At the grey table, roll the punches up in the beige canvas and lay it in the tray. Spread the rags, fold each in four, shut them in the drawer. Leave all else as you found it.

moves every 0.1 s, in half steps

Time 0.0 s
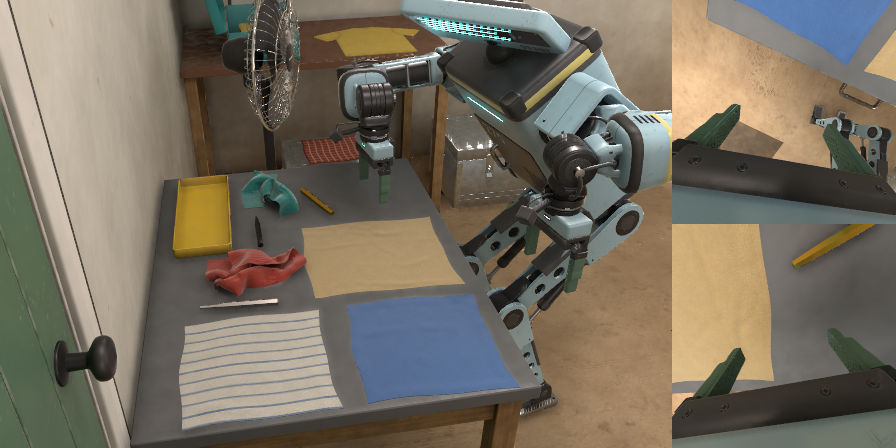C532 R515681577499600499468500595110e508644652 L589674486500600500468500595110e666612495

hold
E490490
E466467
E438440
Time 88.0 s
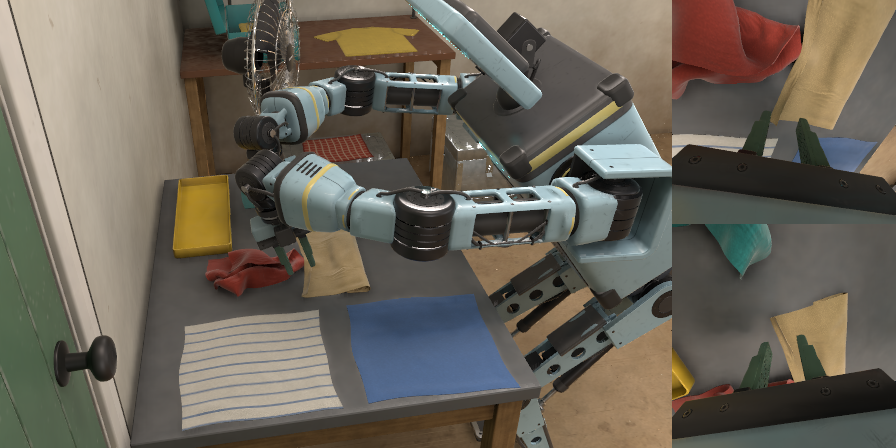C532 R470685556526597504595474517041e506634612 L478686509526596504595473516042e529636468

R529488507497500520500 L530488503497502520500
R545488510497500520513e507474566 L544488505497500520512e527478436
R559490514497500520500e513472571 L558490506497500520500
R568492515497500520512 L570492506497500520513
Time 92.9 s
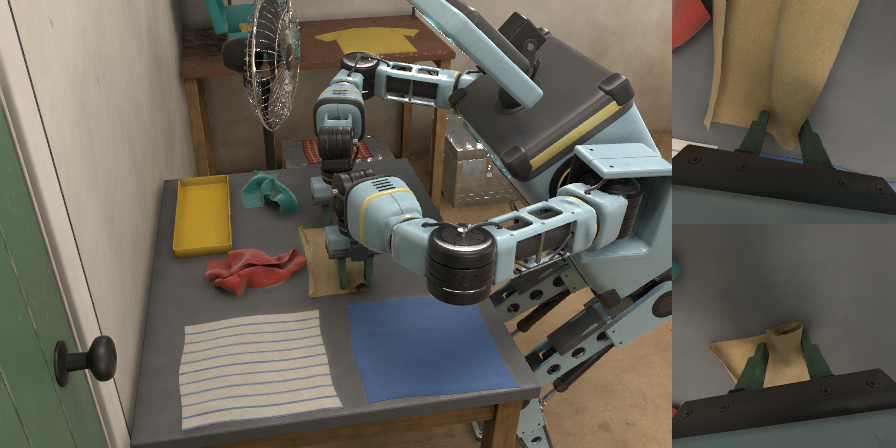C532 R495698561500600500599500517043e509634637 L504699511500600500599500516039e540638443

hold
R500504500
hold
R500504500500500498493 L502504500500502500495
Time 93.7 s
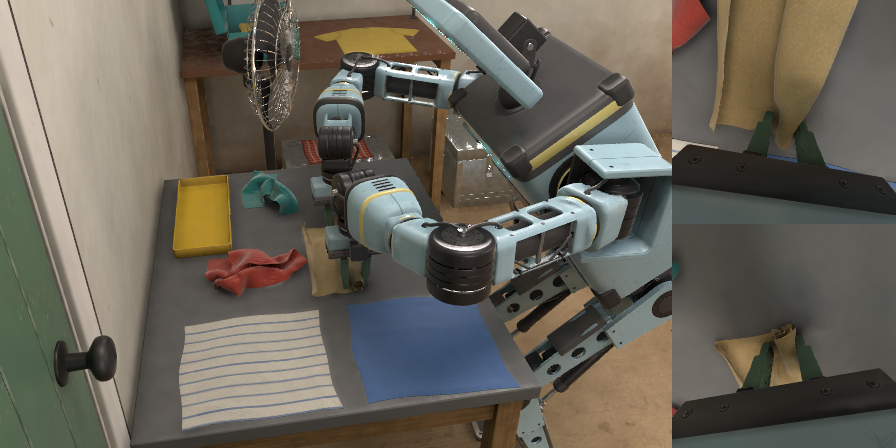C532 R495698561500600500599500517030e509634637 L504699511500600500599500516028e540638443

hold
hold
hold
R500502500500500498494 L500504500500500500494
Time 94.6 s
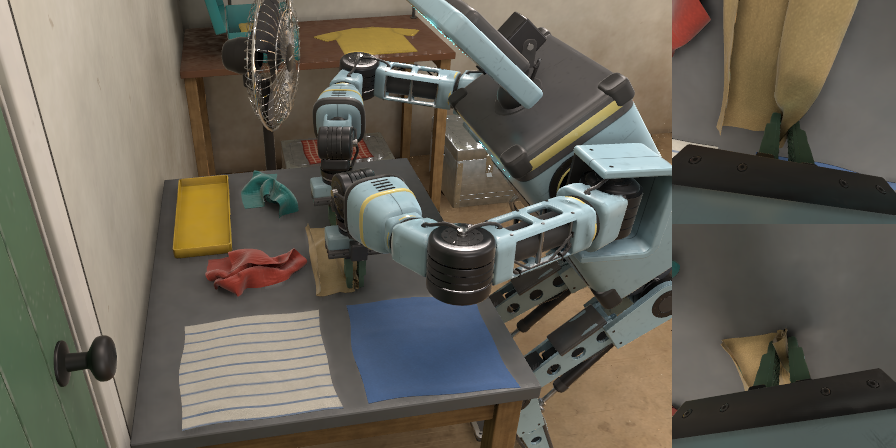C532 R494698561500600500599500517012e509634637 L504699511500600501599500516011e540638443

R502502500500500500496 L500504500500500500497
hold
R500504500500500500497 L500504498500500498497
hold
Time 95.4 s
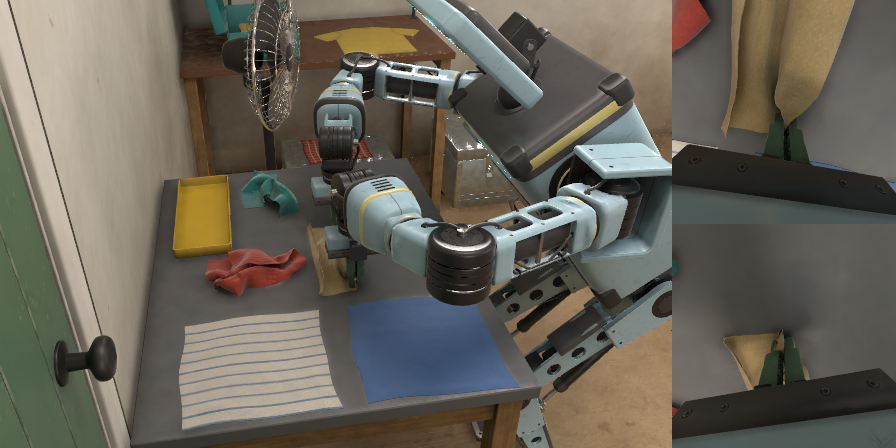C532 R495698561500600500599500517004e509634636 L504699512500600501599500516004e540638443

hold
L500504498
R498502502
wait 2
R500502500 L500502498500500500500
R500498500500500502500 L500498498500498502500
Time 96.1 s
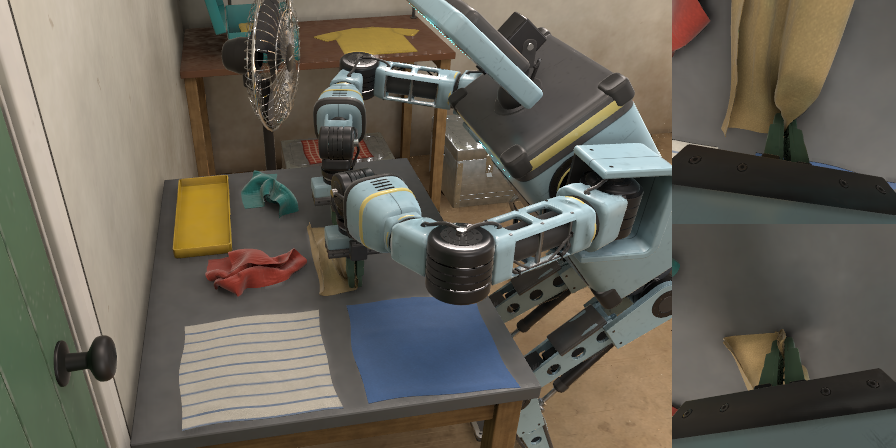C532 R495698561500600500599500517004e509634636 L504699512500600500599500516004e540638443

R500494500499500504500 L500494500499498504500
R500490500 L500490500499500504500
R500486500500500502500 L500486500499500504500
R500484500499502504500 L500482500
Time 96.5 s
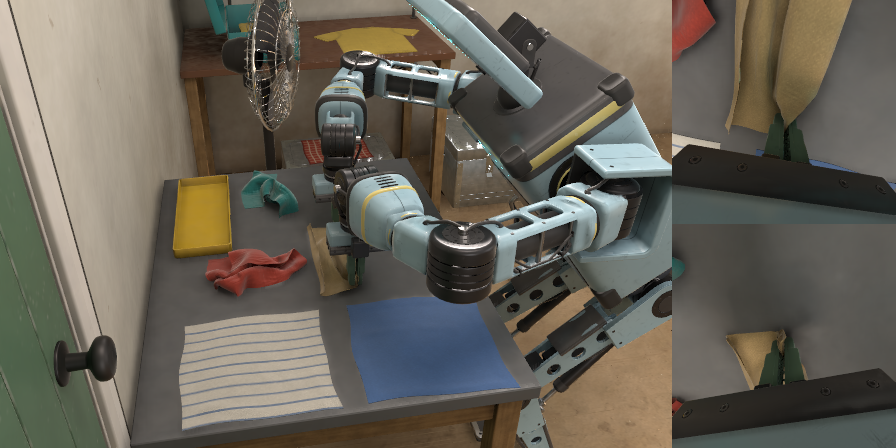C532 R495696561498600500599502517004e509633637 L504697512497600500599503517004e540637443

R500482500 L500480502500500502500
R500480500499500504500 L500478502499500504500
R498476500499500508500 L500474500499500508500
R498470500498500512500 L498470500498500512500
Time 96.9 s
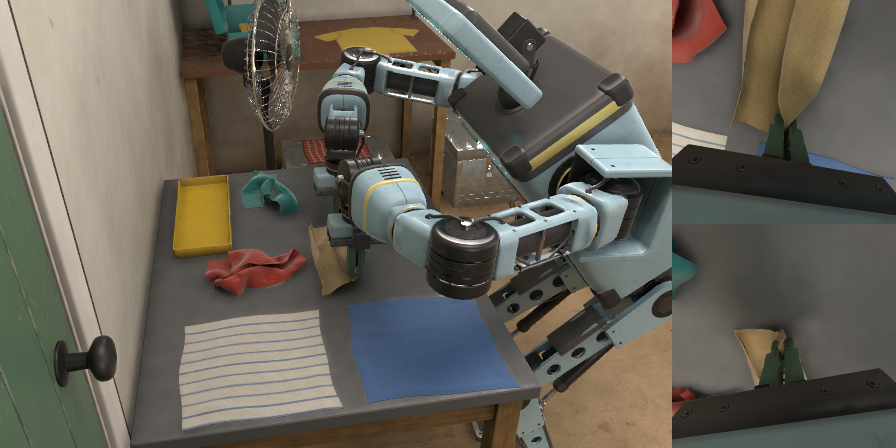C532 R495692561495600499598505516004e510631638 L504693512494600499598506517004e541635443

R498464500498500514500 L498464500498500514500
R496460499498500514500 L496460499498500514500
R496458499498500514500 L496456499498500514500
R494452499498500514500 L496452499498500514500e506468499
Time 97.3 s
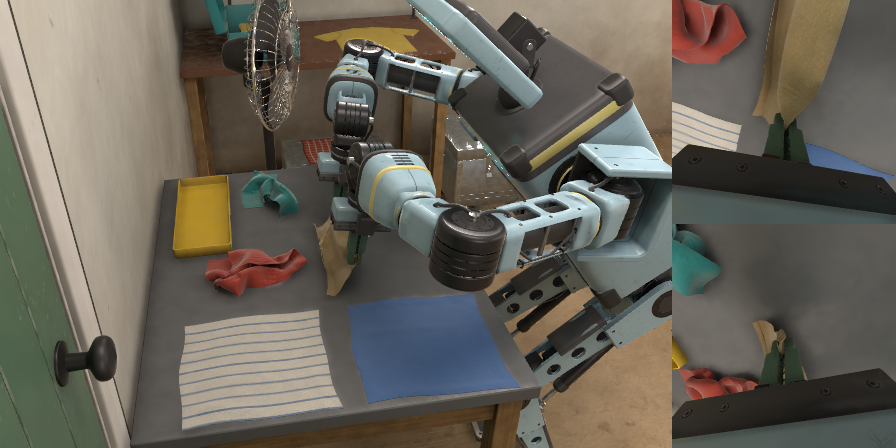C532 R494683561483599497597517516004e511626639 L503684512483599498597517516004e542630442

R494448497498500514500e509468506 L494448499498500514500e506462499
R494450497498500512500e509468506 L494450499498500512500
R498468500499500508500 L496468499499500508500
L500490500
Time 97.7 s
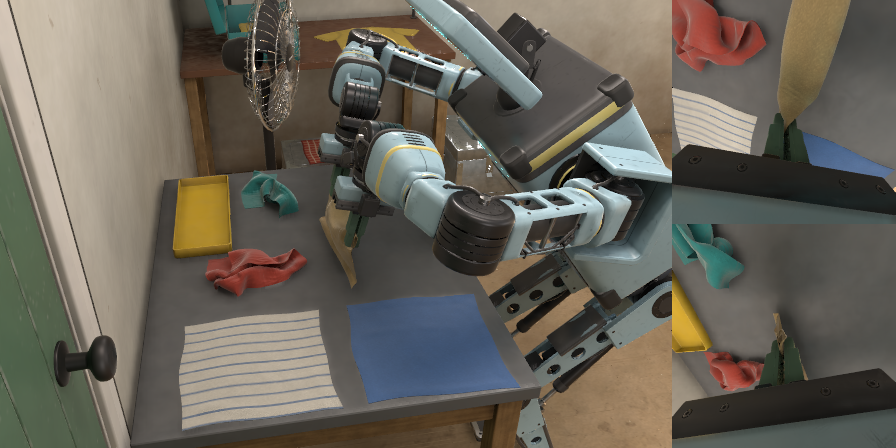C532 R493674560475597496595525516004e513620640 L502675512475597496595525516004e543624442

L500498500
hold
hold
R500498500
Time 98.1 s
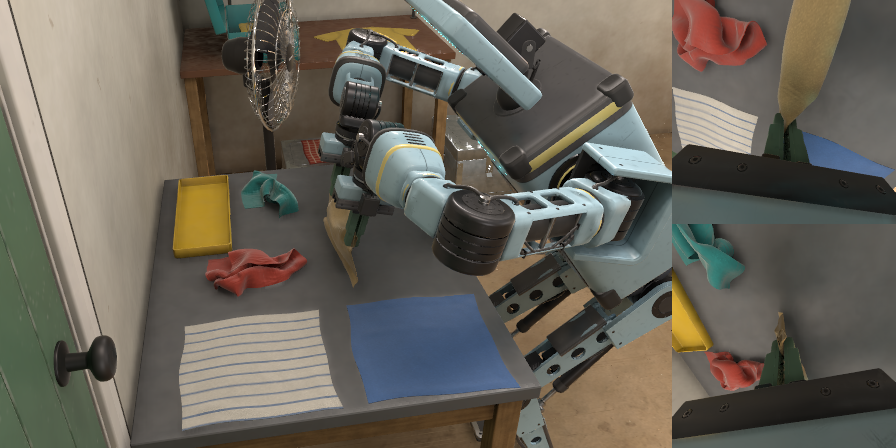C532 R493673560475597496595526516004e513620640 L502675512475597496595526516004e543624442

hold
hold
hold
hold
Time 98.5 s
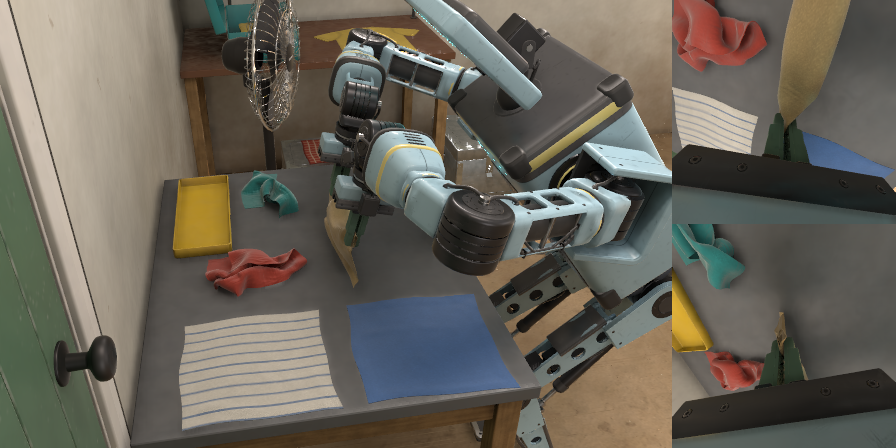C532 R493673560475597496595526516004e513620640 L502675512475597496595526516004e543624442

hold
hold
hold
hold
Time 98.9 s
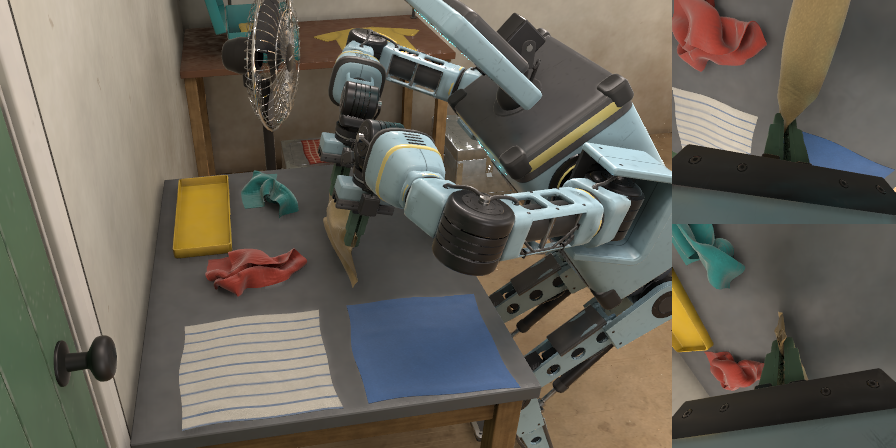C532 R493673560475597496595526516004e513620640 L502675512475597496595526516004e543624442

hold
hold
hold
hold
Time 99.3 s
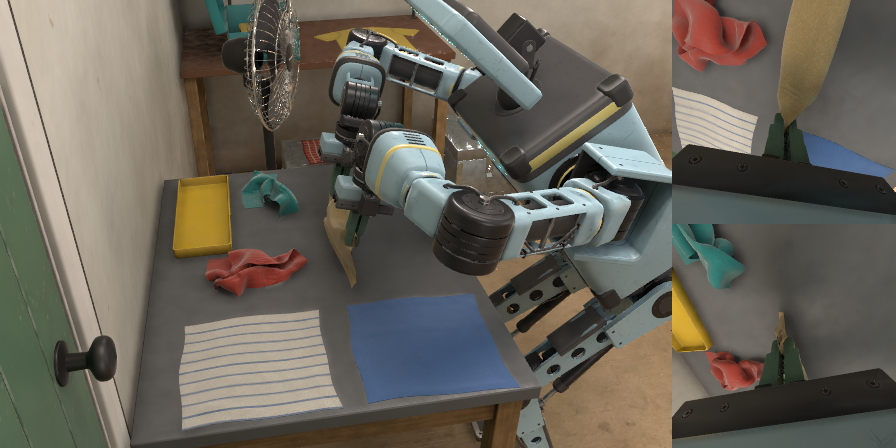C532 R493673560475597496595526516004e513620640 L502675512475597496595526516004e543624442

hold
hold
hold
hold
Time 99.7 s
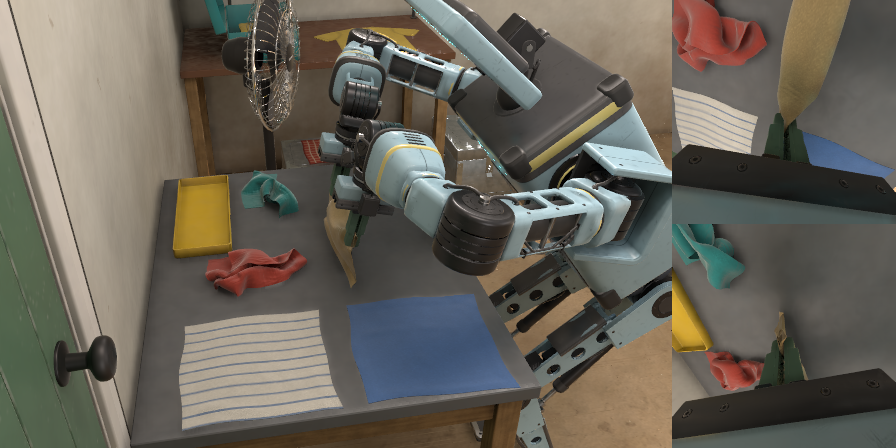C532 R493673560475597496595526516004e513620640 L502675512475597496595526516004e543624442

hold
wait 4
R474496500499500504500 L474494500499500504500
R447492499499500508500 L447490499499500508500
R435490499499500508500 L435490499498500510500
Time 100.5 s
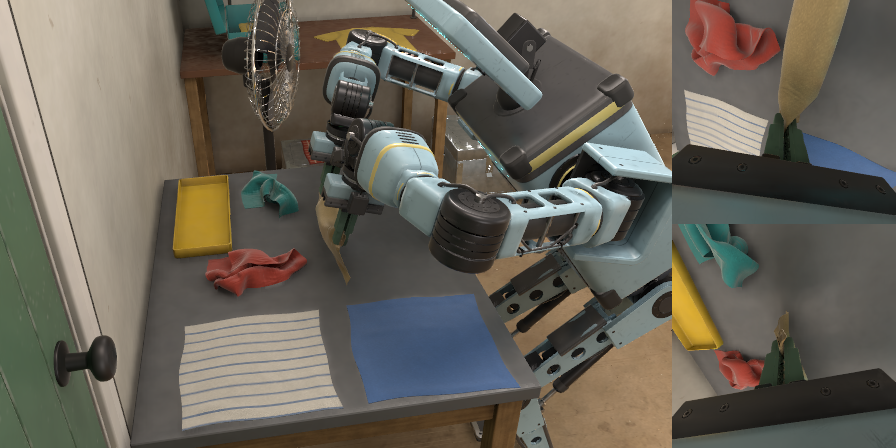C532 R486672560472596495595529516004e512621639 L495674512472596495594529516004e542624443

R437490500498500510500 L437488500498500510500
R439488500498500512500 L440486498498500510500
R439488500498500510500e499498496 L440488498498500510500
R439490500498500510500e497498491 L439490500498500512500
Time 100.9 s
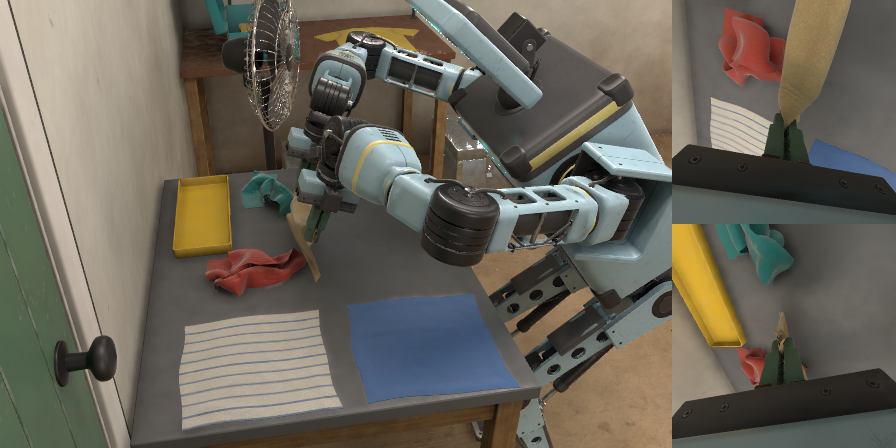C532 R472670560465594494592535515004e512621638 L481671511465594494592535516004e539624448

R437490500498500510500e498496489 L439488500498500512500
R437490500498500510500 L438490498498500510500
R443488499498500510500 L443490499498500510500
R466492498 L465492500
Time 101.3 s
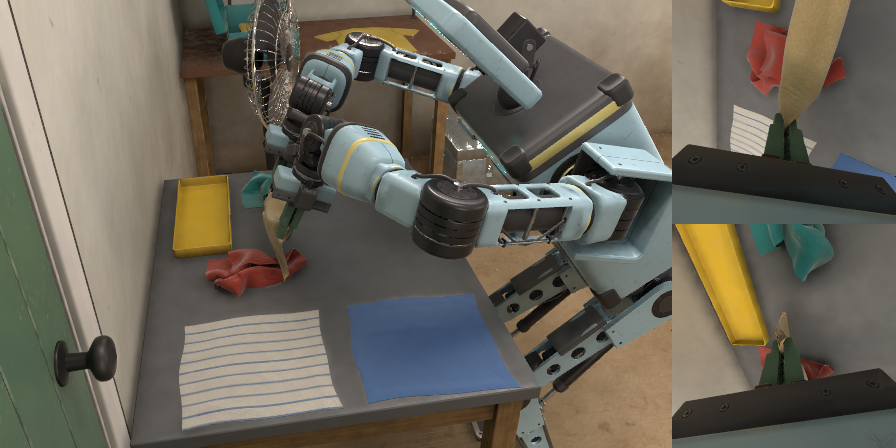C532 R459668560460591493590541515004e511621635 L468669511459591493590542515004e537625453

R490496500499500504500
hold
L502498498
hold
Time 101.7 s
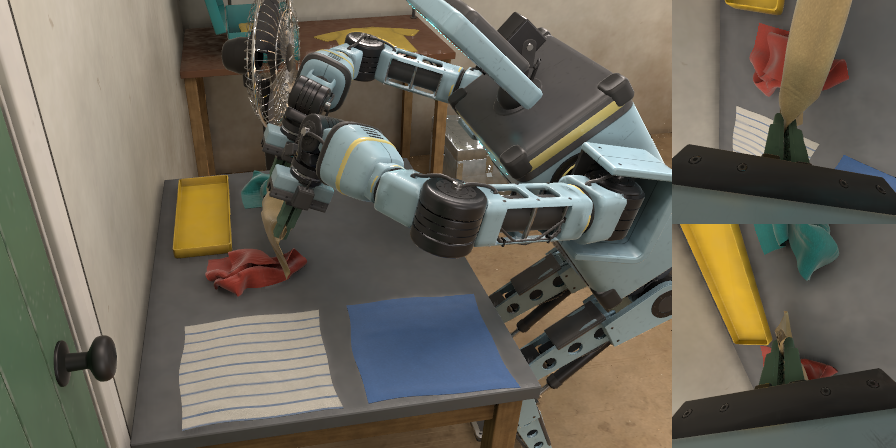C532 R459668560459591493589542515004e511621635 L468669511458591493589542515004e536625453

hold
hold
B500500499
B505500490
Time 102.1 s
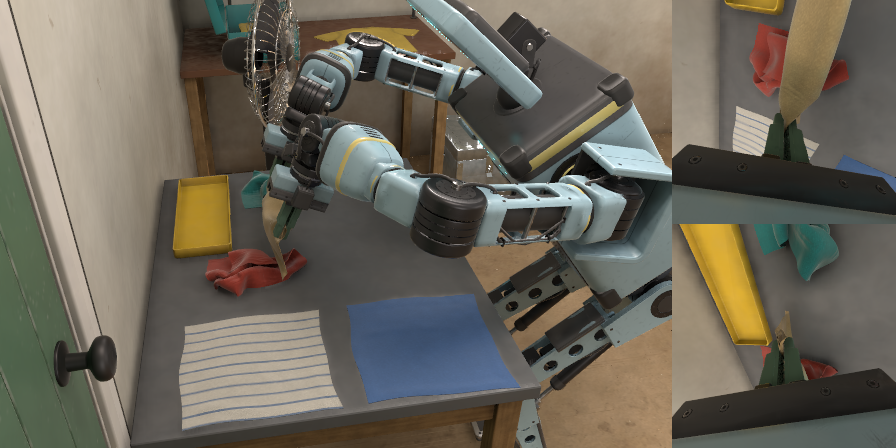C532 R459668560458591493590542515004e511621635 L468669512458591493589542515004e536625453

B514500474
B523499457
B529498447
B530499446
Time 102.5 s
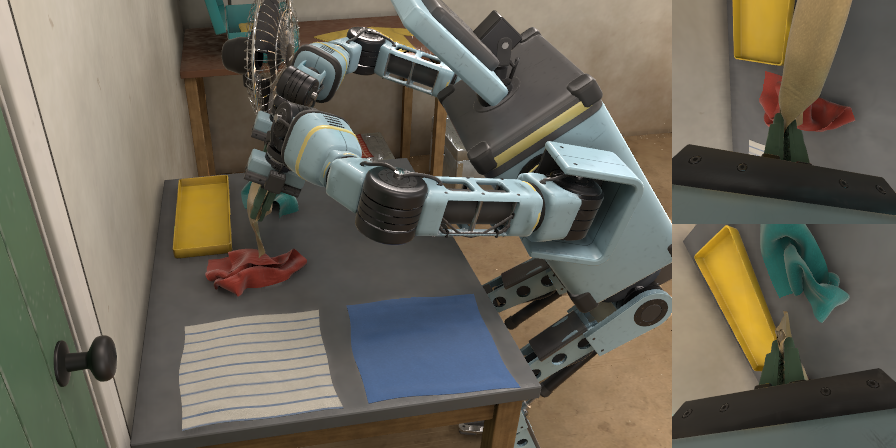C532 R450668581458591499591542502004e512621647 L452669532458591499591542503004e516625463

B524499455
B515499471
L504496498500500502500
hold
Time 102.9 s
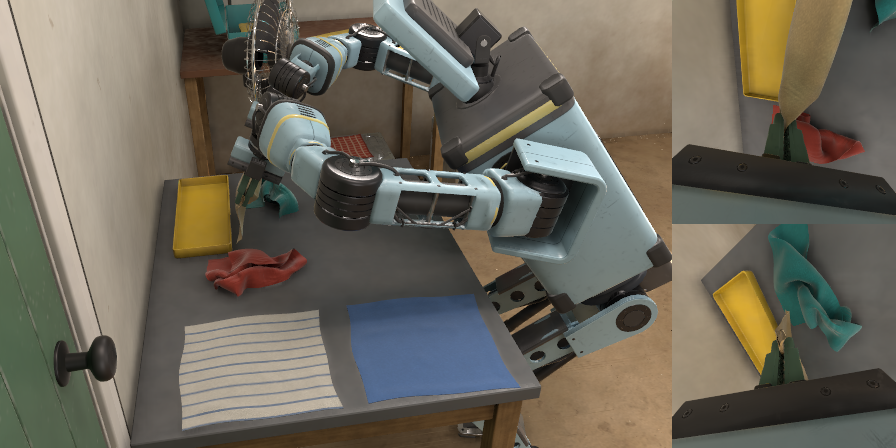C532 R447668593458591502591542496004e514622656 L445669544458591502591542496004e500625473

L504496498
hold
hold
hold
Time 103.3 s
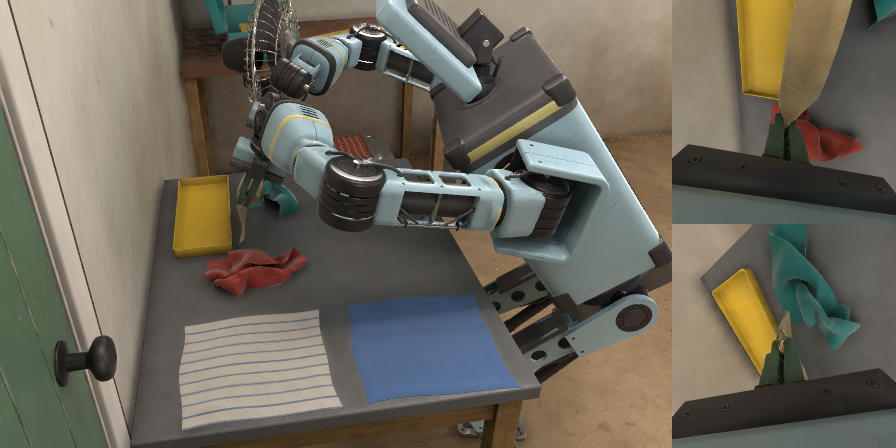C532 R448668592458591502591542496004e514621655 L446669543458591502591542496004e501625472

hold
hold
hold
hold
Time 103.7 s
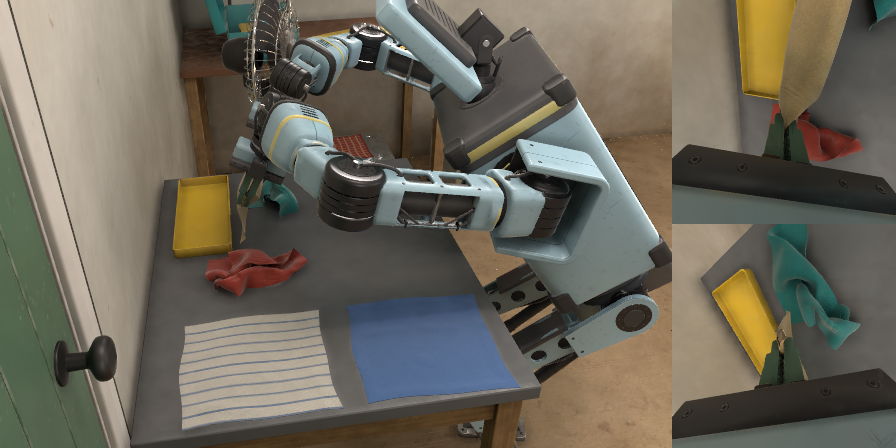C532 R448668592458591502591542496004e514621655 L446669543458591502591542496004e501625472

hold
hold
hold
hold
R475500513500496502500 L485498515500496502500
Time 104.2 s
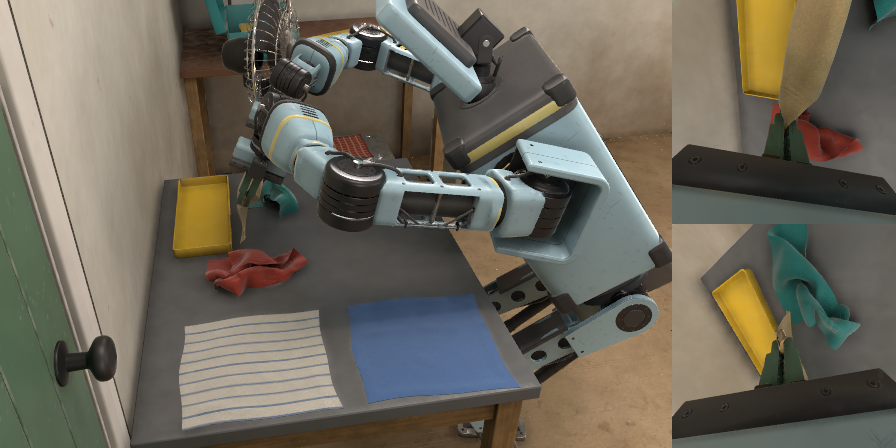C532 R448668592458591502591542496004e514621656 L446669543458591502591542496004e501625472

R449500526500492502500 L469500527500492502500
R441502533500492502500 L465502534500492502500
R445502528500492504500 L467500529500492504500
R451500524500490504500 L469500525500492504500
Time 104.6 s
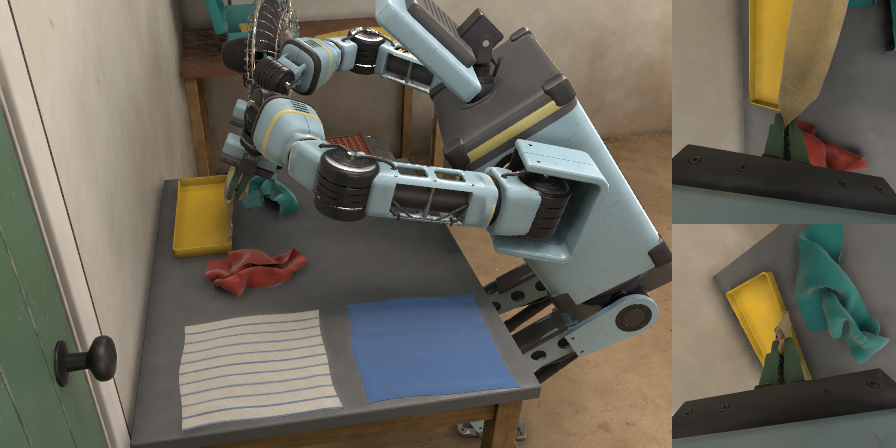C532 R436668599457590499590543502004e513624655 L439670550457590499590543502004e499625482

R453502524500490504500 L471502523498490504500
R457504522498492504500 L473504523498490504500
R461504520498492504500 L475504519500492504500
R467504515500490504500 L479504515500492502500
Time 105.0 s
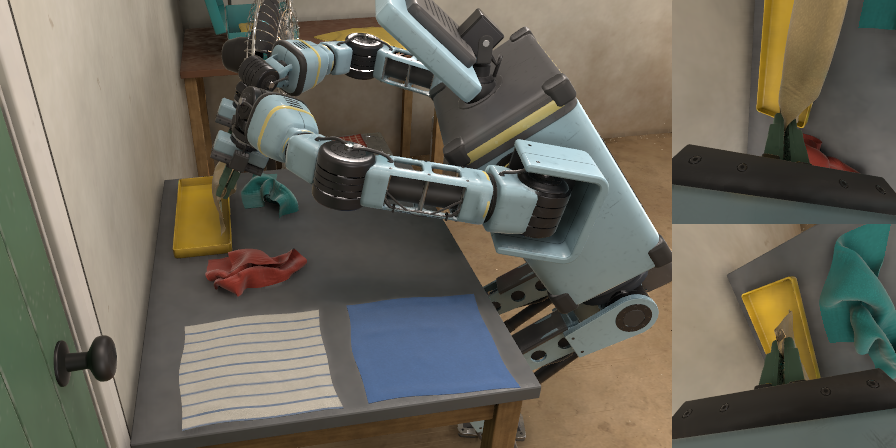C532 R426669603455589496589545508004e511627653 L433671555455589495589545508004e498627492

R472504509500490504500 L482504511500492502500
R476506507500492504500 L484504507500492504500
R480506505500492502500 L484504503500492504500
R484508501 L488508501500494502500
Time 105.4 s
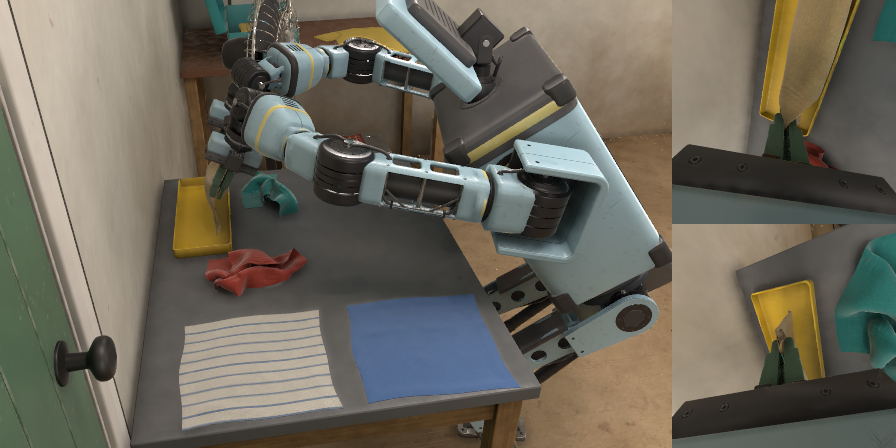C532 R421671605454589493587547514004e510629651 L429672557454589493587547514004e498628498

R488514499 L490514498
R492520498500500502500 L490520498
R492524498 L492524498
R494528500 L494526498e498508502
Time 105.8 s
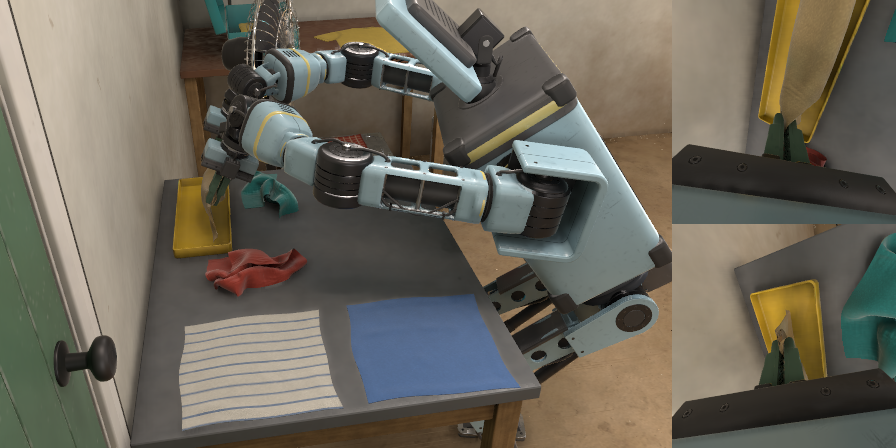C532 R418675605454588492587547515004e509632650 L427677556454588492587547514004e498631499

R496526500 L494526498
R498516500 L498516500
hold
hold
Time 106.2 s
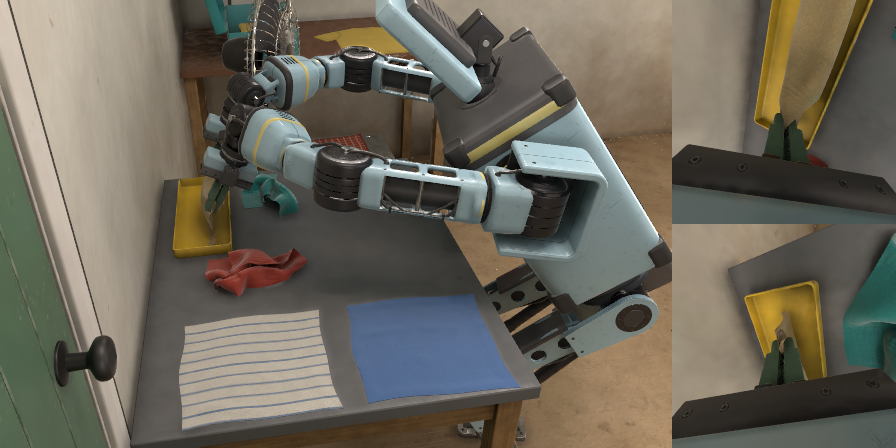C532 R418679605454588492587547515004e509634650 L426680556454588492587547515004e498632499

hold
hold
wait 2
R500506500 L500508498500500502500
R498516498498500502500 L500516498
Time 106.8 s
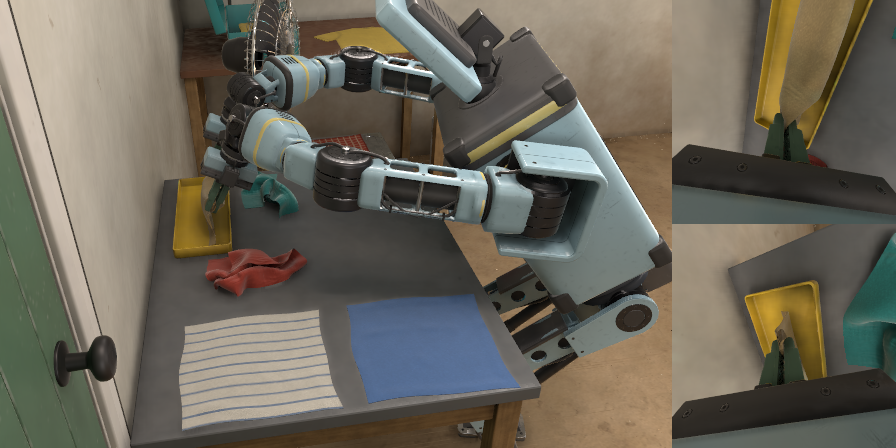C532 R418679605454588492587547515004e509634650 L426680556454588492587547515004e498632499

R496520498 L500520498498500504500
R496516500500500502500 L498516500
R494514498500500504500 L496514500500500504500
R490514498 L494514498500500504500
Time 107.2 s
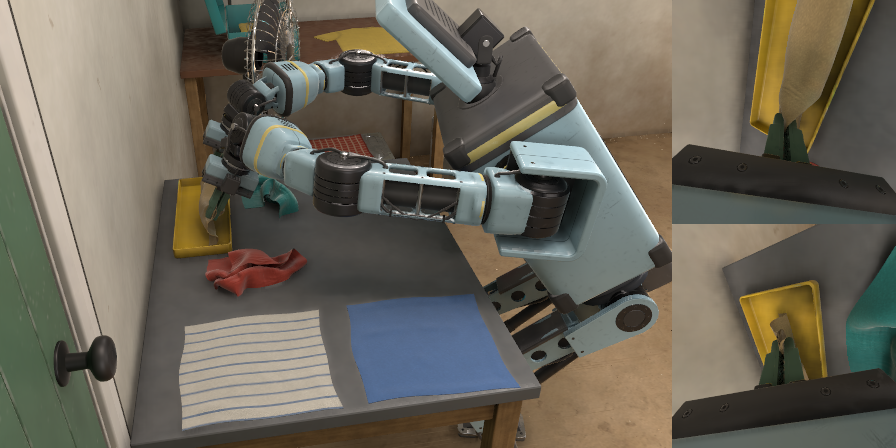C532 R416684604452587492586549514004e508636649 L425685556452587492586549514004e497635499

R488514499498500504500 L490512496
R486512499 L486512497500500504500
R486512499500500504500 L484510497
R486510497500500504500 L484510497498500504500
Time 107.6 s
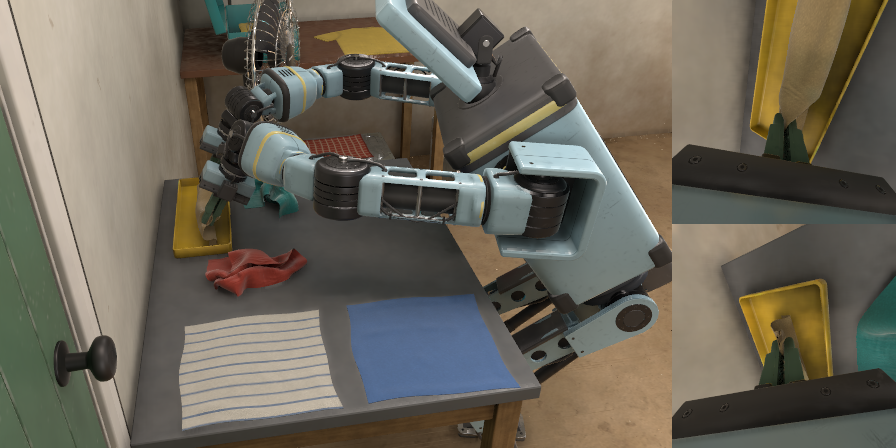C532 R413687604450586491585551514004e508638647 L422688555450586492585551514004e497637499

R486512499 L486512497
R488512499500500502500 L488512499
R488512499500500504500 L488512499500500502500
R486512499 L488512497500500504500
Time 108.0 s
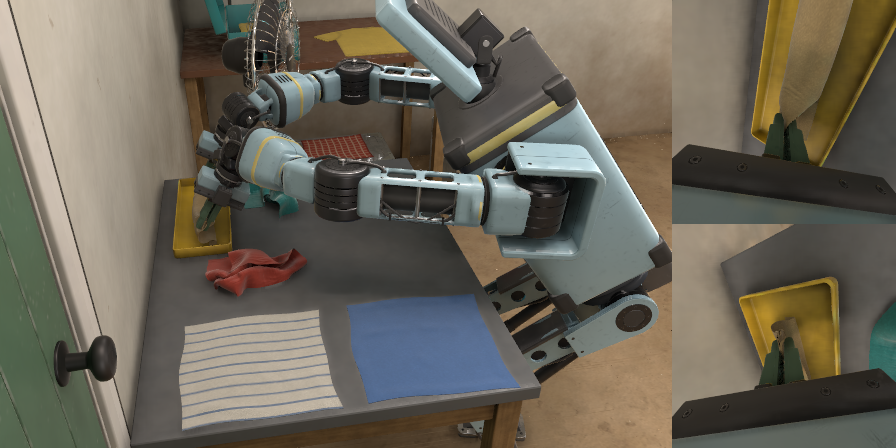C532 R410690603449585491584552514004e507640645 L419691555449585491584552514004e497639501

R486512499 L486512497
R488510497498500502500 L488510497
R494506498 L494506498
hold
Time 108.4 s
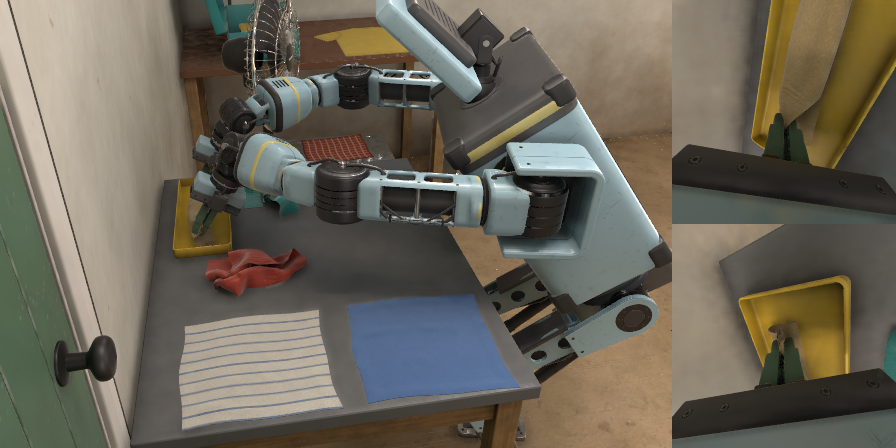C532 R408692603448585491584553514004e506642642 L417694554448585491584553514004e498641503

hold
R500500500
hold
hold
R498504500 L498502502
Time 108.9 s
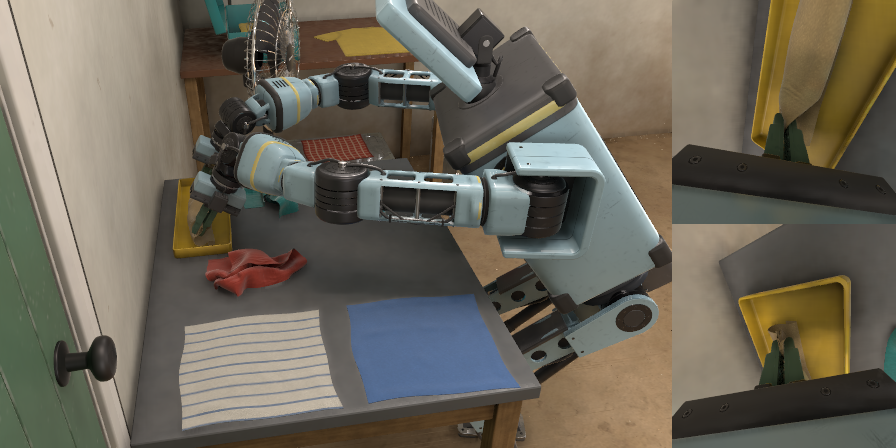C532 R408692603448585491584553514004e506642642 L417694554448585491584553514004e498641503

R498508500 L498506502
R498510500 L498510502
R498510500 L498510500
R496510500502500500500 L498508500
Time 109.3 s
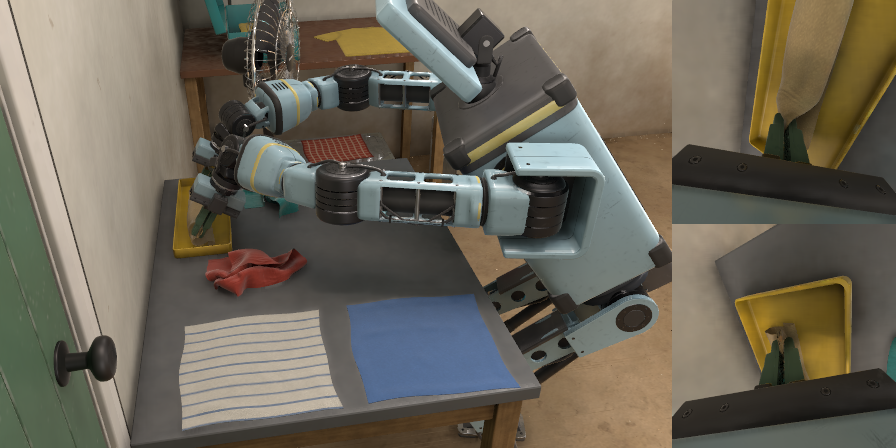C532 R408694603448585491584553514004e506643642 L416695555448585491584553514004e498642503

R496508500 L498508500
R498510500
hold
hold
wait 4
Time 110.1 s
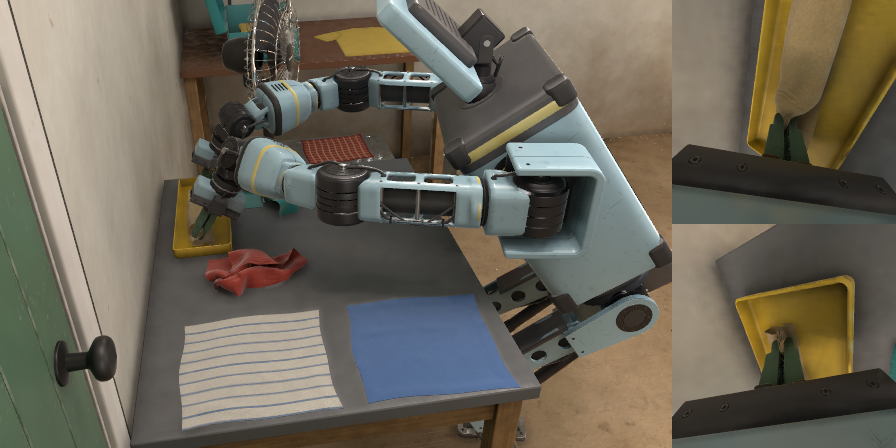C532 R407694603448585491584553514004e505644641 L416696555448585491584553514004e498642504

R500508500 L498496500
R500508500500500498510 L498494498500500500510
R502506502500500498504 L498494498500500500504
R502506502500500500507 L500496500
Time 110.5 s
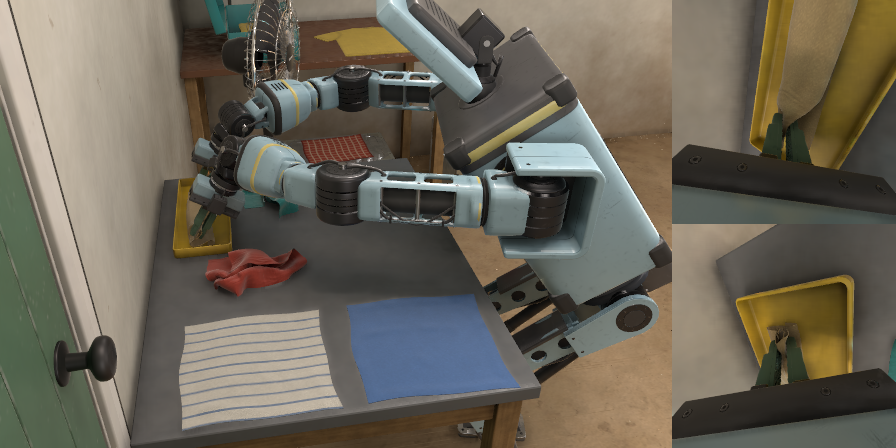C532 R407694603448585491584553514006e505643641 L416695554448585491584553514006e498642504

R502506502 L500496502500500500506
R500502502500500500512 L500496500500500500513
R500504500 L500496500
R502506500
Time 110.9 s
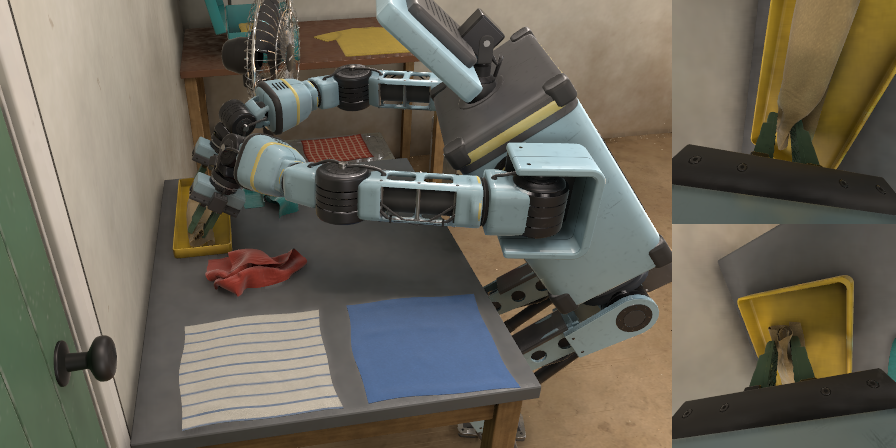C532 R407693603447584491583554514019e506643642 L416694555448585491584553514019e498641503

hold
R500506502
hold
hold
R504494502500500496503 L504490500500500498503
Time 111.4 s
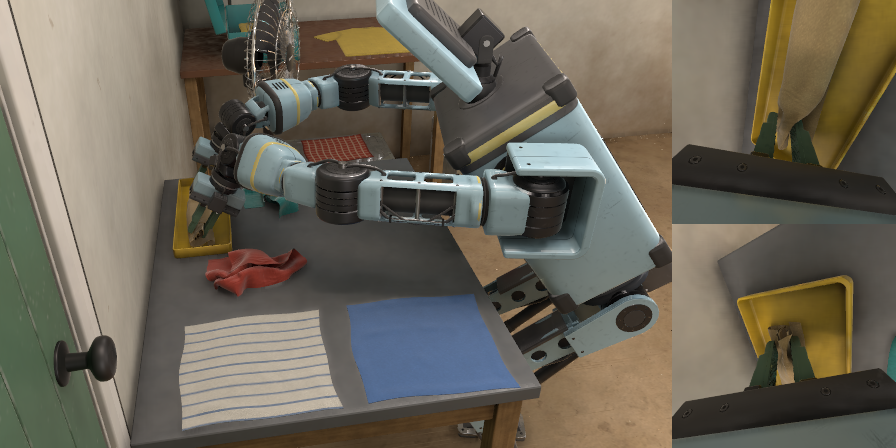C532 R408693603448585491584553514019e506643642 L417694555448585491584553514019e498641503

R508482502502500496506 L508478502500500498506e500478496
R510472504502500496500 L512472501500498498500
R514468503500500496503 L516470503500500496503
R516466503500502496500 L516468503502500496500
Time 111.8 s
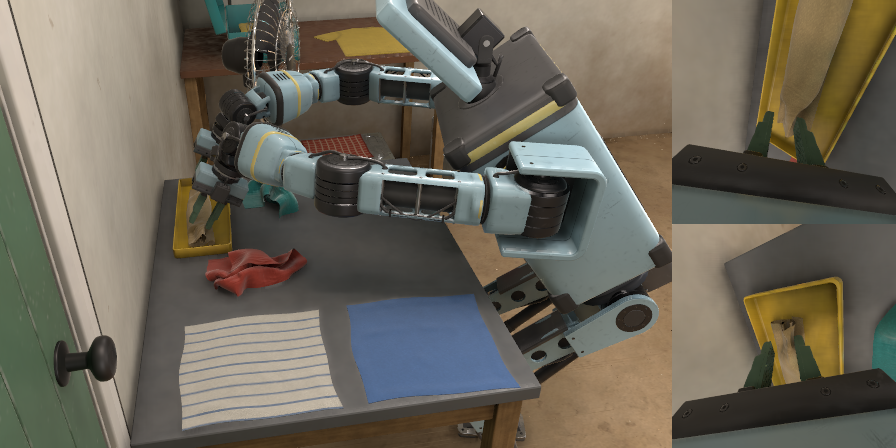C532 R410687603450586491585550514028e506640643 L419688555450586491585551514028e498637502

R520464503502502496503 L518466505502500496500
R522460503502500494500e507468512 L522462503500500494500
R526458505502500490500 L526460505502500490505
R530456507501500488500 L532456505503500488500
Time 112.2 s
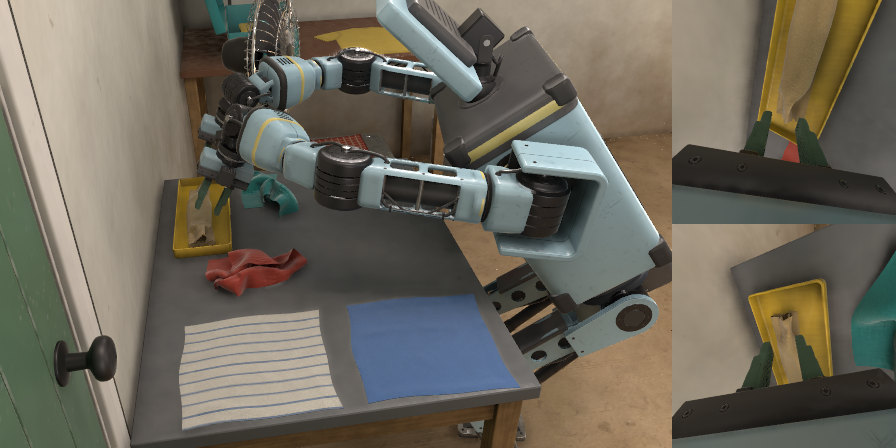C532 R415679604454589493587546514031e507634646 L424680556454588492587547515033e498632501

R530458505502500490500 L532456505502500490500
R520472503502500494500 L520474503500500494500
R506490500500500498503 L506492502
hold
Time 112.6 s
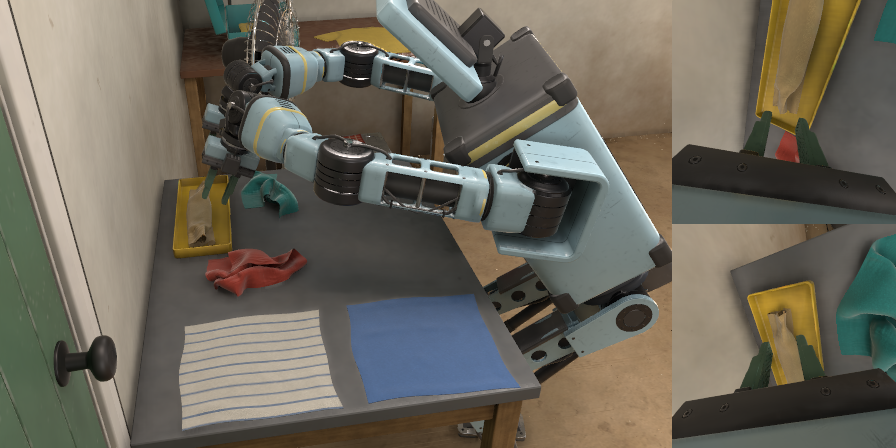C532 R419673605459591493590542515033e508630647 L428674557458590493589543515033e498629500

R500502500
hold
hold
hold
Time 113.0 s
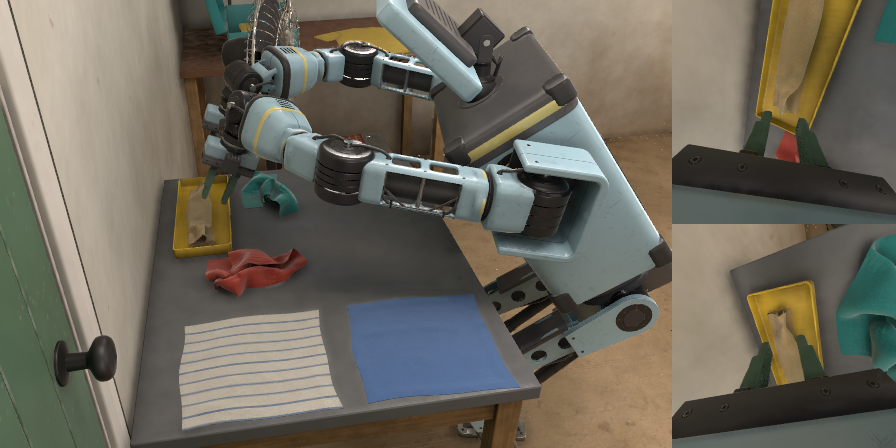C532 R419674605459591493590542515034e508630648 L428674557458590493589543515033e498629500

R526496499504500494500 L517496481502500492500
R554492498507500488500 L536490462503500486500
R566488497509502486500 L544484452503500486500
R564488495511502485500 L542486454503500484500e502486446
